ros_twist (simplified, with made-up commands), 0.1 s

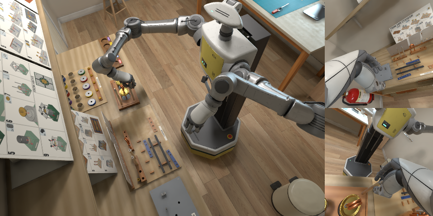R 601 -158 1034, 0 0 -100, -87 50 0, 16, tips 16 35 134, 26 67 135, 6 67 135, -11 44 71. L 426 361 1255, 0 0 -100, -96 -27 0, 35, tips 14 -25 134, 26 -77 136, 7 -77 135, -11 -43 71. Base. Camera 657 691 2061, -15 -50 -85, -91 41 -8

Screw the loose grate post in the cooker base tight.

right_twist: {linear: {x: 0.000, y: 0.000, z: 0.000}, angular: {x: 0.00, y: 0.00, z: -0.13}}
right_gripper: {position: 0.012}
right_thumb: {thumb_x: 0.006, thumb_y: 0.025, thumb_z: 0.000}
right_index: {index_x: 0.000, index_y: -0.024, index_z: -0.001}
right_middle: {middle_x: 0.000, middle_y: -0.025, middle_z: 0.000}
right_ring: {ring_x: 0.000, ring_y: 0.000, ring_z: 0.000}
left_twist: {linear: {x: 0.000, y: 0.000, z: 0.000}, angular: {x: 0.00, y: 0.00, z: 0.00}}
left_gripper: {position: 0.035}
left_thumb: {thumb_x: 0.000, thumb_y: 0.000, thumb_z: 0.000}
left_index: {index_x: 0.000, index_y: 0.000, index_z: 0.000}
left_middle: {middle_x: 0.000, middle_y: 0.000, middle_z: 0.000}
left_ring: {ring_x: 0.000, ring_y: 0.000, ring_z: 0.000}
cmd_vel: {linear: {x: 0.000, y: 0.000}, angular: {z: 0.00}}
